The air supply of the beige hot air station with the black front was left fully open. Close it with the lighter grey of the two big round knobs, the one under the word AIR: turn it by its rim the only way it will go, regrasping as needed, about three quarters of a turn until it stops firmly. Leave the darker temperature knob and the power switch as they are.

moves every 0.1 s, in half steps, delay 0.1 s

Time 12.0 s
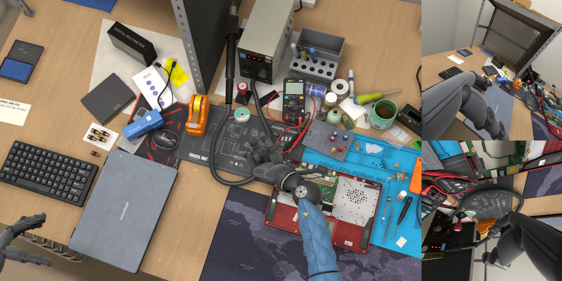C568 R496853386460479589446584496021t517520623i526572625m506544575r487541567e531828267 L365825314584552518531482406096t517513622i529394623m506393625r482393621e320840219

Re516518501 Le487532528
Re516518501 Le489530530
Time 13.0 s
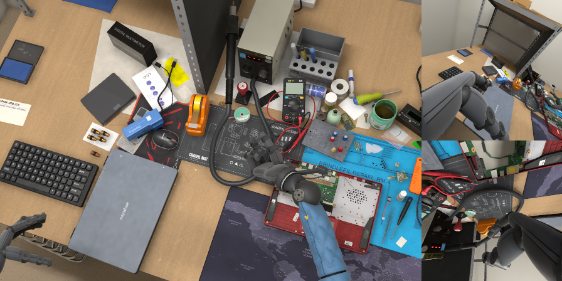C568 R496854386460479589446584496021t517520623i526572625m506544575r487541567e539838268 L365825315584552518531482406096t517513622i529394623m506393625r482393621e312857236

Re504514503 L498498498e492514523
Re504512503 Le494514521
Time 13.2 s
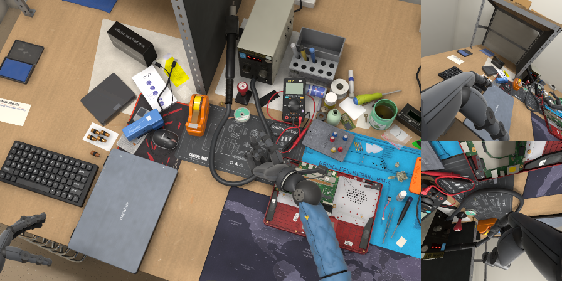C568 R496853386460479589446584496021t517520623i526572625m506544575r487541567e540840268 L365825315584552518531483406096t517513622i529394623m506393625r482393621e311859239

R498498498e501510504 Le495510517
Re501510504 Le495508515
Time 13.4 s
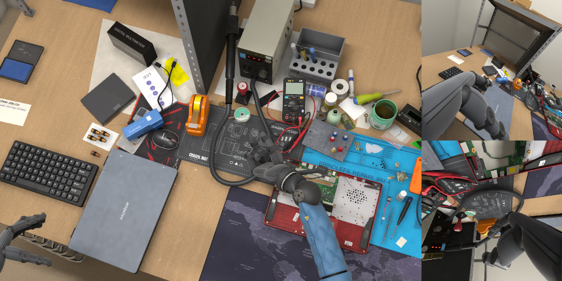C568 R496854386460479589446584496021t517520623i526572625m506544575r487541567e540841268 L365825315584552518530482406096t517513622i529394623m506393625r482393621e310860242

L501500496
Re501506504 Le496506510
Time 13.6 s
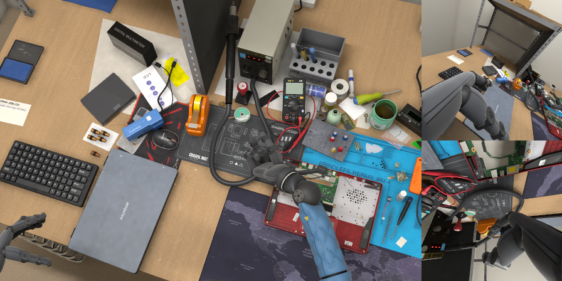C568 R496854386460479589446584496021t517520623i526572625m506544575r487541567e540842268 L365825315584552518530482406096t517513622i529394623m506393625r482393621e310861244

R498498498
hold
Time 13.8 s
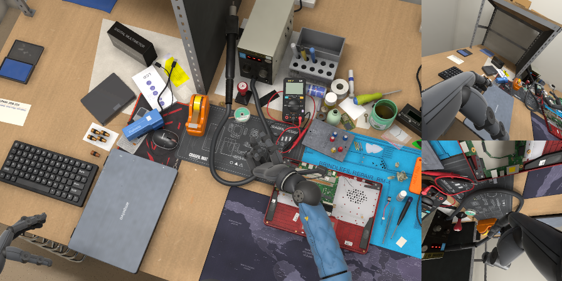C568 R496854386460479589446584496021t517520623i526572625m506544575r487541567e540843268 L365825314584552518530483406096t517513622i529394623m506393625r482393621e309861244

L498498498
hold
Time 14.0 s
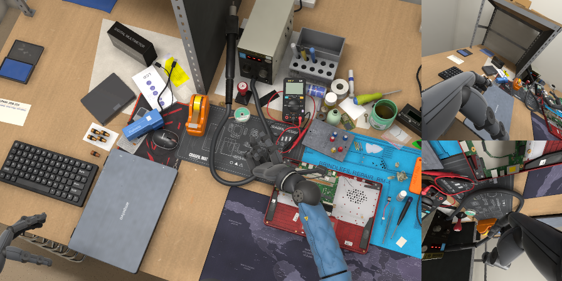C568 R496854386460479589446584496021t517520623i526572625m506544575r487541567e540843268 L365825315584552518530483406096t517513622i529394623m506393625r482393621e309861245

hold
R500504520496496499500
